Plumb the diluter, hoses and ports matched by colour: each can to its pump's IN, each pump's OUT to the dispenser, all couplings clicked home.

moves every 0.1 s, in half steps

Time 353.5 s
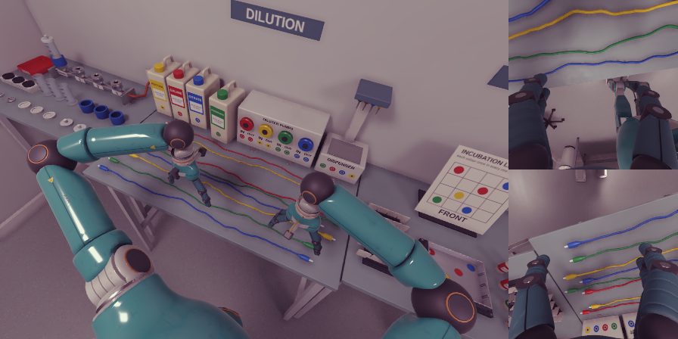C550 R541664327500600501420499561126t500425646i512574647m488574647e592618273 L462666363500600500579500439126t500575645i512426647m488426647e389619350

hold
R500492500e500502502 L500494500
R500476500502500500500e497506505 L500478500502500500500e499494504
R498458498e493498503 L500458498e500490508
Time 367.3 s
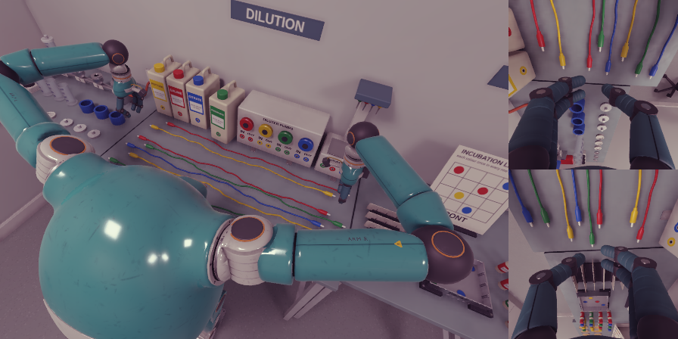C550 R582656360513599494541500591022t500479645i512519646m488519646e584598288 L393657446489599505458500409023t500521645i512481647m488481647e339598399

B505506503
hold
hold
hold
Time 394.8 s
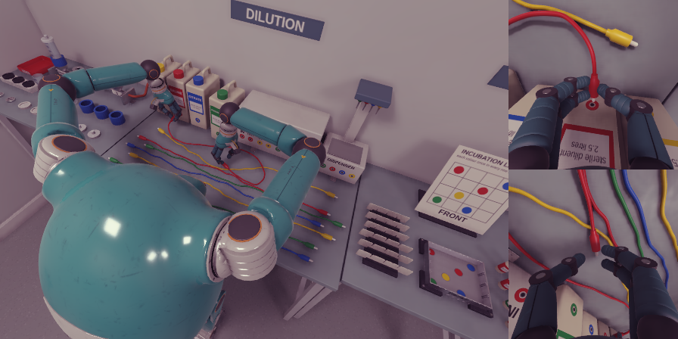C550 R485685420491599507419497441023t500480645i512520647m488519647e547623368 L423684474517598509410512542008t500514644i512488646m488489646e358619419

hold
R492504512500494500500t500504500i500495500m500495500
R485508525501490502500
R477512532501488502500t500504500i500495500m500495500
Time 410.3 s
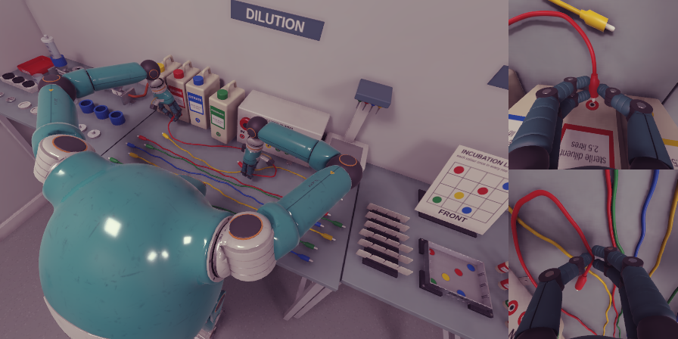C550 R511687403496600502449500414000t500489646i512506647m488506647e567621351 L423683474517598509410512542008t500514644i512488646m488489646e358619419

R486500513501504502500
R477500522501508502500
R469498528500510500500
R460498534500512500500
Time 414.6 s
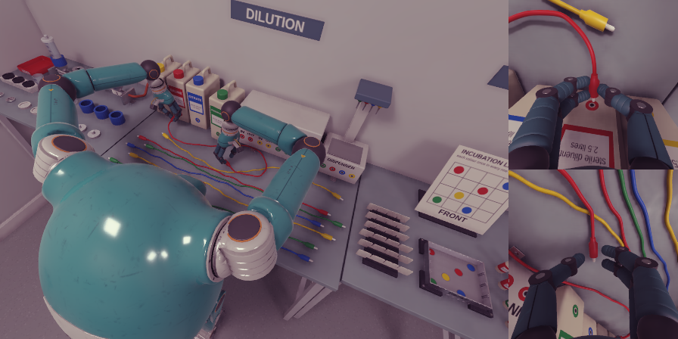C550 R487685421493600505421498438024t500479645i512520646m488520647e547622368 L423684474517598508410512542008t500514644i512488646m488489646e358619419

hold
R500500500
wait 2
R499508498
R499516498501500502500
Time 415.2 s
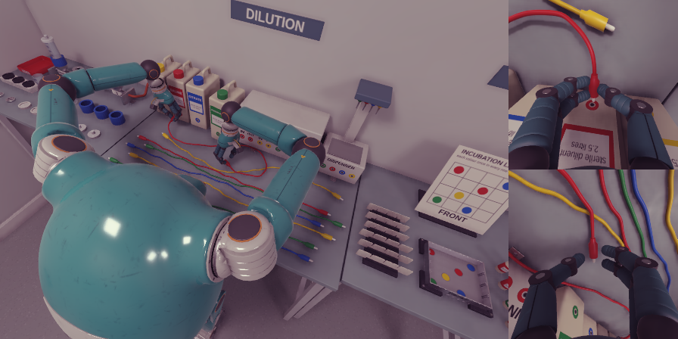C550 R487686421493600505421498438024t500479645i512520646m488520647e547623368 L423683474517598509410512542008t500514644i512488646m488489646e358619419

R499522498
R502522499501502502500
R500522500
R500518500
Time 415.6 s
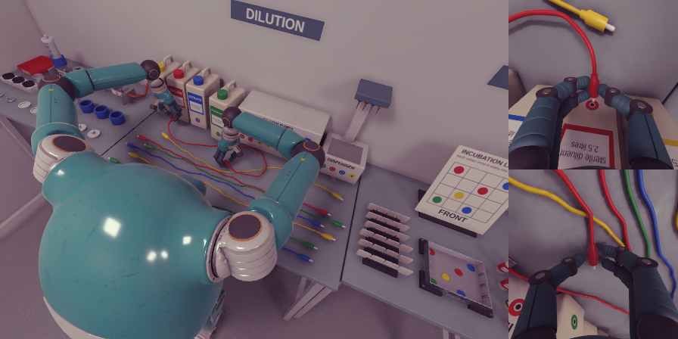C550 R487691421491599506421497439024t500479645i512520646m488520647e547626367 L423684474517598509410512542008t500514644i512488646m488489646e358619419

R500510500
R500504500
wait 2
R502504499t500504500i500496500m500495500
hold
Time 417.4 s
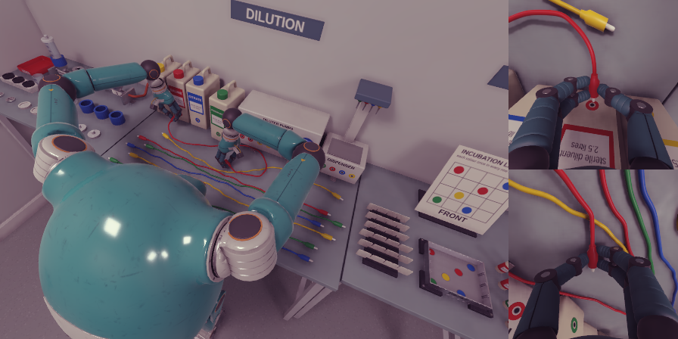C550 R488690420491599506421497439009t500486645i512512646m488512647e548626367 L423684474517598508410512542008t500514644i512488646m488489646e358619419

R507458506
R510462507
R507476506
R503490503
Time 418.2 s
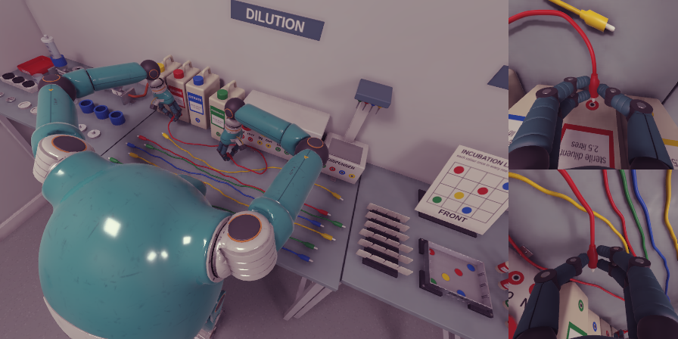C550 R490682422491599506420497440009t500486645i512512646m488512647e549621367 L423683474517598509410512542008t500514644i512488646m488489646e358619419

R505480515502524504500
R508480518503534505500e505486497 L499500498
R510478522503542507500 L499500498
R511478524503546507500 L499500498
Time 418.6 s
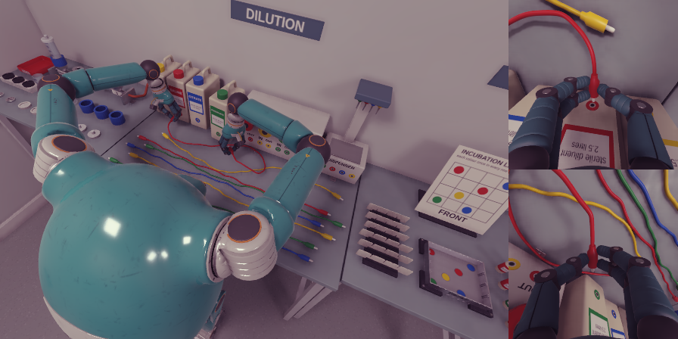C550 R491677426489599510408494461009t500486645i512512646m488512647e549619366 L423683473517598509410512542008t500514644i512488646m488489646e358619419

R510480526504546509500 L499500498
R510488526504546509500 L499500498502500499500
R512500525503546507500 L498502496
R511510528503546507500
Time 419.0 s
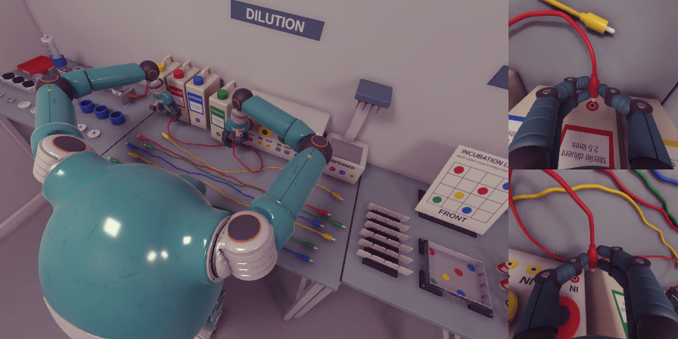C550 R494675432488598517401489494009t500486645i512512646m488512647e550619366 L423683473517598509410512542008t500514644i512488646m488489646e357619419

R510518526504546509500 L499500498
R512520525504546509500 L499500498
R510520522503540507500e498508501
R507518519503534505500e495504504 L499500498
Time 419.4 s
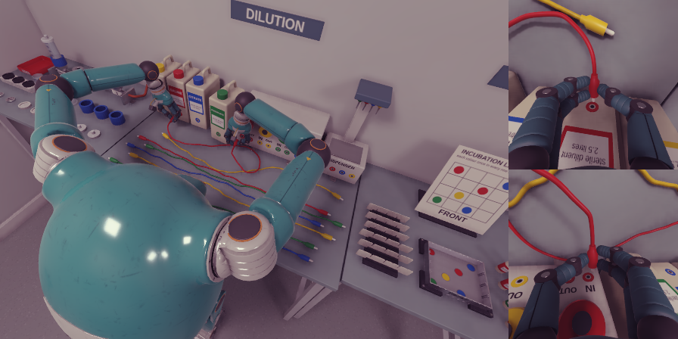C550 R496679437488597523405482526009t500486645i512512646m488512647e550622366 L423684473517598509410512542008t500514644i512488646m488489646e357619418

R507516519503524503500
R507518515501512502500i500476487m500473485 L499500498
R505512511500504500500
R503508507 L499500498
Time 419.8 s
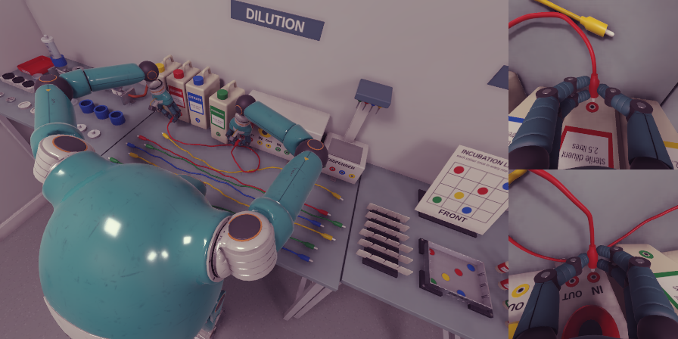C550 R497682441489596525409480537009t500486645i512512646m488512647e549623367 L423683472517598509410512542008t500514644i512488646m488489646e356619418

R502504504
R501502502
hold
hold
R503500505 L503498505501500497500
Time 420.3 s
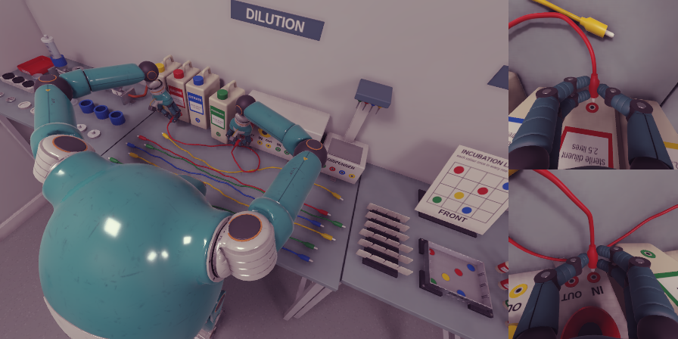C550 R497682441490596525409480537009t500486645i512512646m488512647e548624367 L423684472517598509410512542008t500514644i512488646m488489646e356619418

R506498508501498502500 L504498509
R506498513501496502500 L508498512
R507500515 L509498514
R507502515 L508502512
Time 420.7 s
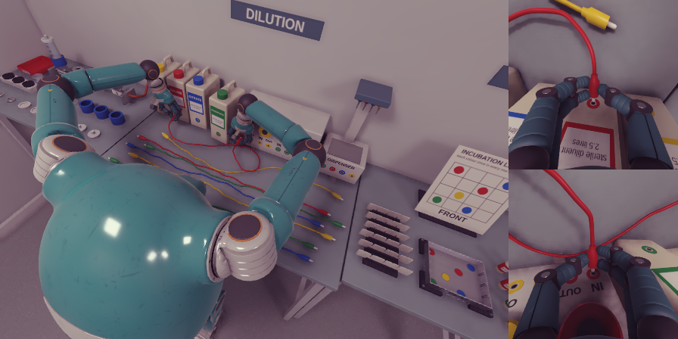C550 R499682444488596525409480536009t500486645i512512646m488512647e547624367 L424683474518598510410513542008t500514644i512488646m488489646e358620419

R503504512 L505504511
R502506508 L503506507
R501506506 L503506507
R503504505 L503504505
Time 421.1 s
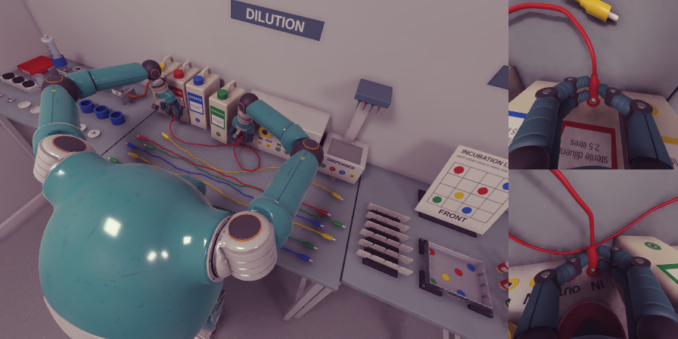C550 R499683446488596525409480536009t500486645i512512646m488512647e546625368 L425684476518598510410513542008t500514644i512488646m488489646e360621420

R503500505 L502500504
L502498504
R503496505 L502498504
R506496508 L503498505
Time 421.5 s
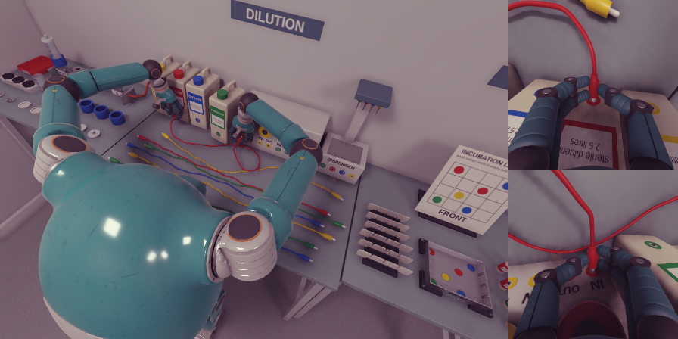C550 R499683446488596525409480535009t500486645i512512646m488512647e546625368 L425684477518598510410512542008t500514644i512488646m488489646e360621420

R508496512 L504498509
R511498515 L505498511
R513500518 L506500513
R513500518 L507500515
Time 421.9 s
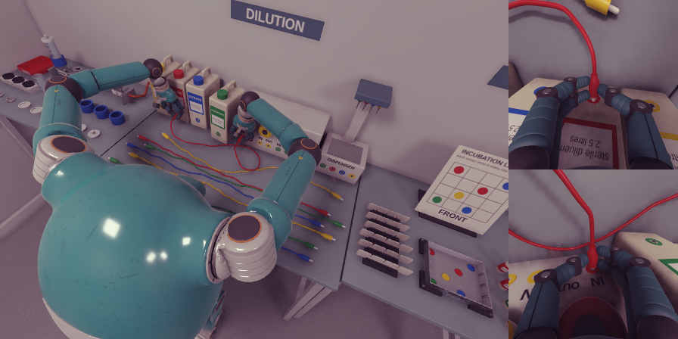C550 R500683448488596525409480535009t500486645i512512646m488512647e545625369 L425684478518598509410512542008t500514644i512488646m488489645e362621421

R511500515 L508498516
R511500515
hold
hold
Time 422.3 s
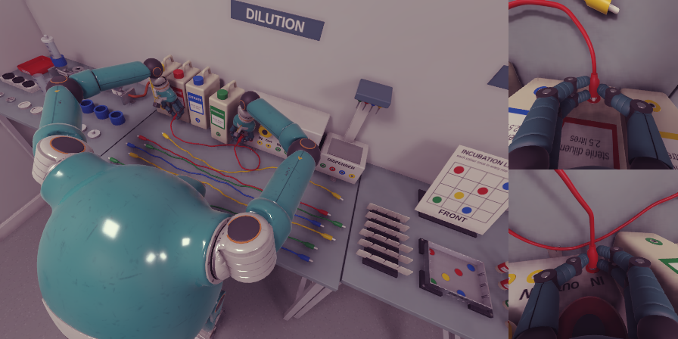C550 R500683448488596525409480535009t500486645i512512646m488512647e544625369 L426684478518598509410512542007t500513644i512488646m488490645e362621421

L502498504
Rt500529483i500476488 L497498493
L493498485
Rt500530482m500474487 L491500480
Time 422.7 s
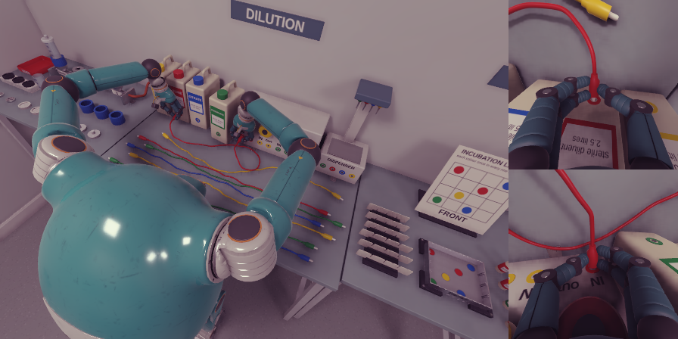C550 R500683448488596525409479535009t500486645i512512646m488512647e545625369 L425683476518598510410512542007t500513644i512488646m488490645e360620420

L493500485
L497502493
hold
hold
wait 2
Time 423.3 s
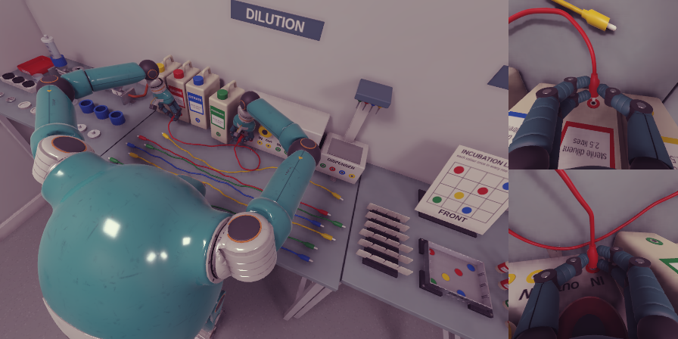C550 R500683448488596525409480535009t500486645i512512646m488512647e545625369 L424683474518598510410512542007t500513644i512488646m488490645e357620419

hold
L502502504
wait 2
R505500506t500516492i500487495m500486494 L502502504
R500500500t500499500i500499500m500499500
R499500498t500499500i500501500m500501500
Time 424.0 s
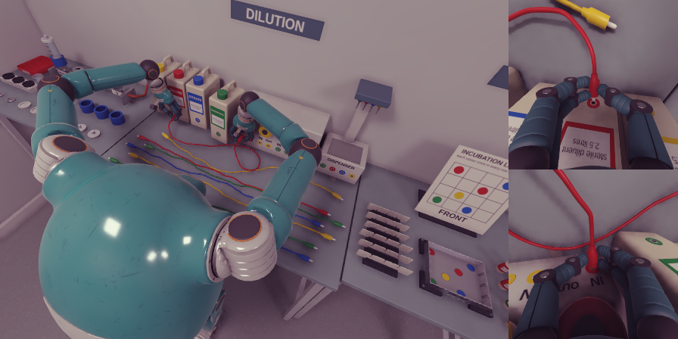C550 R500683448488596525409480535012t500484645i512513647m488513647e545625369 L424683474518598510410512542007t500513644i512488646m488490645e357620419

R499502498502502499500t500498500i500503500m500503500
R497504495504504498500t500498500i500503500m500503500
R496506491505508497500
R496504491505506497500
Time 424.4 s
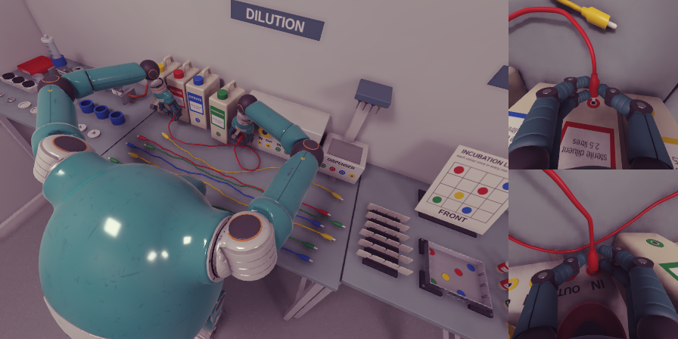C550 R499684446491595529410480538017t500482645i512516647m488516647e546625368 L424683474518598510410512542007t500513644i512488646m488490645e358620419

R497504493505504497500i500502500m500503500
hold
R499500498500502500500t500499500
hold
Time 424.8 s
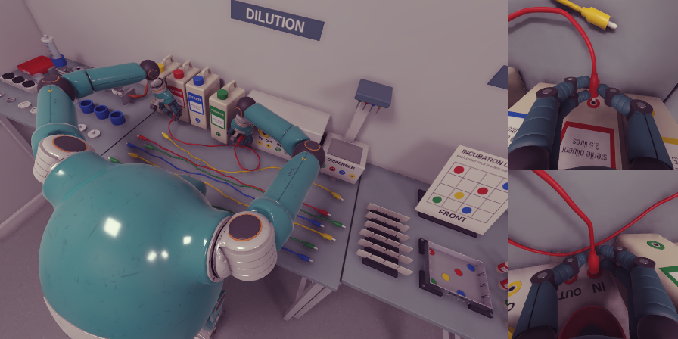C550 R499684446492595530410480540019t500481645i512518647m488518647e547625367 L424683474518598510410512542007t500513644i512488646m488490645e358620419

hold
Rt500504500i500496500m500494499
R503500501498498501500i500495500
Rt500504500i500495500m500494499
R500500500502500499500i500495500m500499500
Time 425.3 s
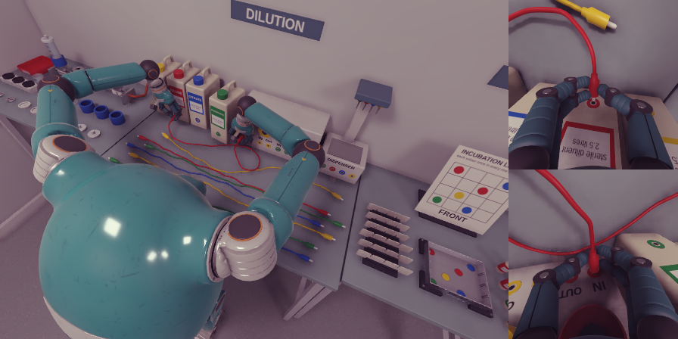C550 R499684446491595530410480539013t500484645i512514647m488515647e547625367 L424683474518598510410512542007t500513644i512488646m488490645e357620419

Rt500499500i500495500
Ri500495500
Ri500494500
R503498501i500494500
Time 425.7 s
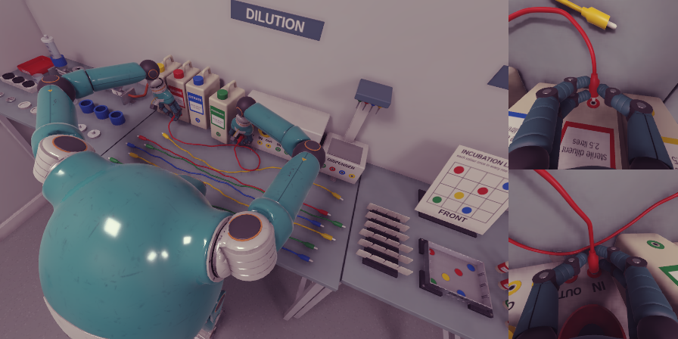C550 R499684446492595531410480539012t500483646i512509647m488515647e548625367 L424683474518598510410512542007t500513644i512488646m488490645e357620419

R503498503t500509497i500494497m500492497
R506496504t500521491i500485492m500483493
R508496507t500531483i500477486m500475488
R512496512t500535477i500473483m500471484
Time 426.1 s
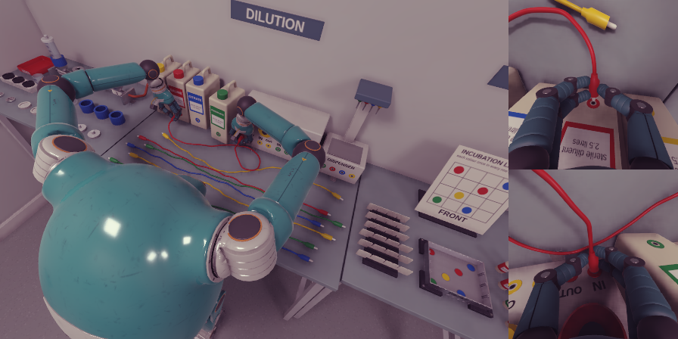C550 R500684446492595530410480539006t500486645i512506646m488513646e547625367 L424683474518598510410512542007t500513644i512488646m488490645e357620419

R515496517t500537474i500471482m500468482
R519496522t500540470i500469480m500465479
R521496526t500541468i500468478m500463477
R523496527i500468479 Lm500524487
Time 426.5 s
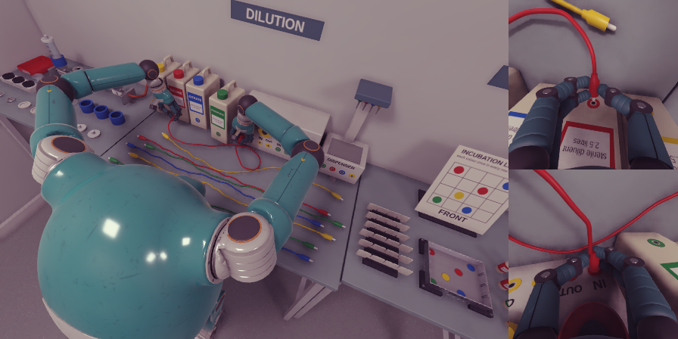C550 R500683446491595529410480538004t500488644i512504644m488513646e547625368 L424683474518598510410512542007t500513644i512488646m488490645e357620419

R524496529
hold
hold
hold
L502504504
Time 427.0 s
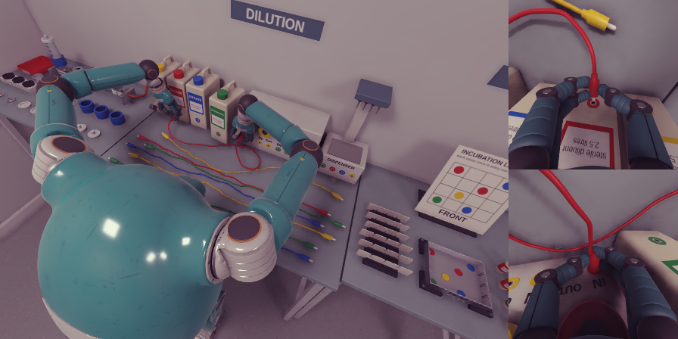C550 R500683447491595529410480538004t500488644i512504644m488513646e546625368 L423683474518598510410512542007t500513644i512488646m488490645e357620419

hold
hold
R516496515
R508498507
R503500503e502490499
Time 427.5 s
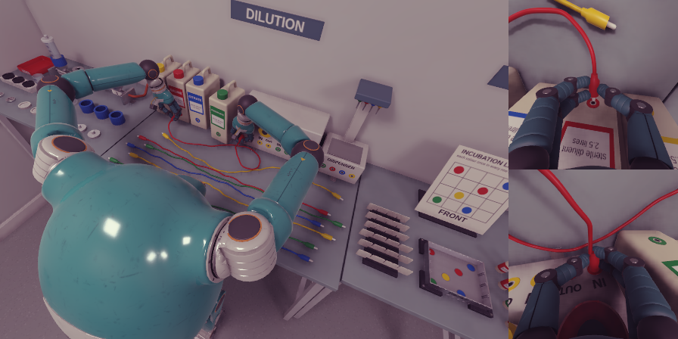C550 R500684447492595530410480539004t500488644i512504644m488513646e547625368 L424683474518598510410512542007t500513644i512488646m488490645e357620419

R499500498e502490499
R498500496e502496499
Re501502502
Rt500537474i500472483m500466481
Rt500534477i500475485m500469483
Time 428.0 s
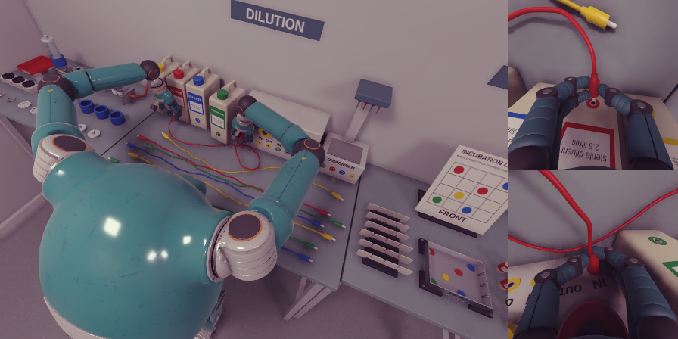C550 R500684447492595531410480539004t500488644i512504644m488513646e547624367 L424683474518598510410512542007t500513644i512488646m488490645e358620419

R497500497t500537473i500472482m500466480
Rt500540469i500469479m500463478
hold
L498502496
L499504494
L497504495
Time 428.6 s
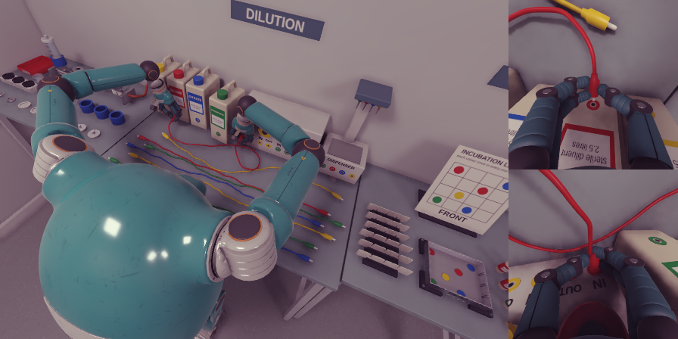C550 R500684447492595531410480539004t500488644i512504644m488513646e547624367 L424684474518598510410512542007t500513644i512488646m488490645e357620419

L498502496
hold
hold
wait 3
L498498496
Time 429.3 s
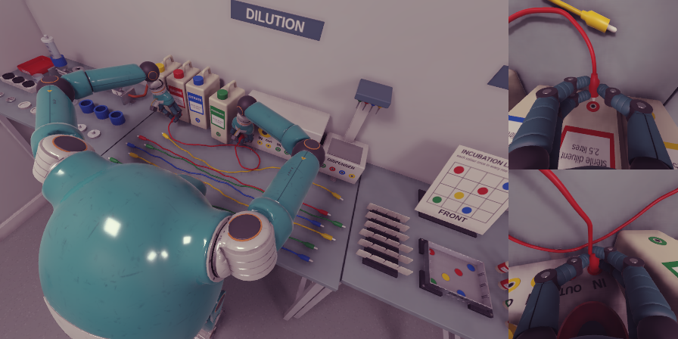C550 R500684447492595531410480539004t500488644i512504644m488513646e547624367 L424684473518598510410512542007t500513644i512488646m488490645e357620418

hold
hold
hold
L501498502
L503496507498500501500
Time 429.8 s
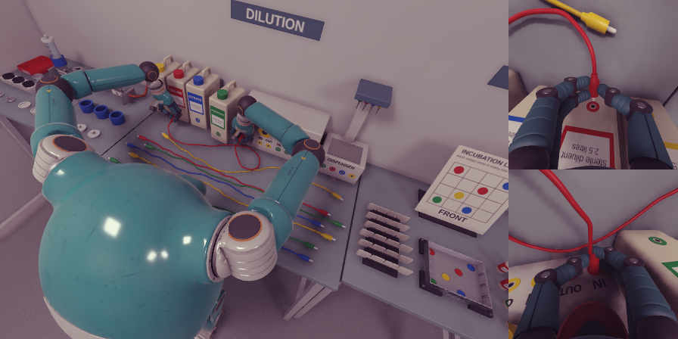C550 R500684447492595531410480539004t500488644i512504644m488513646e547624367 L423684473518598510410512542007t500513644i512488646m488490645e357620418

L505496511
L506498513
L507502510
L506504508
